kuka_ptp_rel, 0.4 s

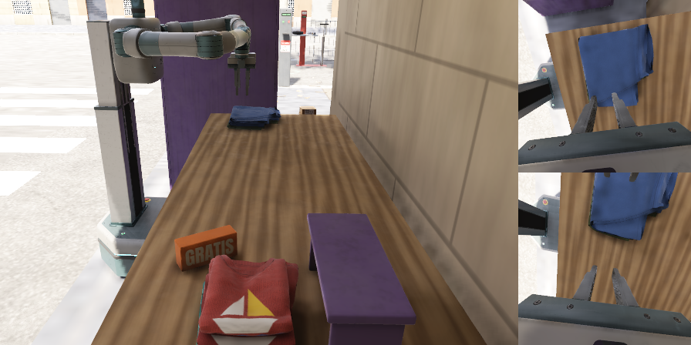R joints 91 29 -88 108 -88 92 -13, 558 -89 213, 0 0 -100, 100 6 0, 36. L joints 99 31 -98 112 95 -84 -7, 547 110 212, 0 0 -100, 100 5 0, 36. Torso joints 736. Base. Camera 747 -2006 593, -5 92 -38, 100 6 1

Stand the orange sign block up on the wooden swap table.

L: PTP_REL {A1 -0.01, A2 -0.04, A3 -0.01, A4 0.04, A5 -0.01, A6 0.01, A7 0.08}
SET_base({forward 17.2, left -100.3, turn_left -0.09})
